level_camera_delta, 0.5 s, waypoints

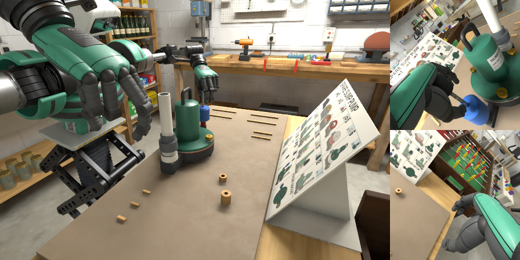R -116 130 290, 0 100 0, 94 0 -34, 62, tips 15 8 125, 23 85 126, 7 86 126, -10 40 66, -21 39 60. L 32 263 810, 10 96 -26, -33 28 90, 46, tips 15 -16 124, 24 -77 125, 6 -77 125, -10 -41 66, -21 -39 60. Base. Camera 1254, -1 43 90, 100 3 0

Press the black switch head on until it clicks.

R503500500500500500501t500499500i500500500m500500500r500500500l500500500 L500520502501500501501t500500500r500500500l500500500 B500500500
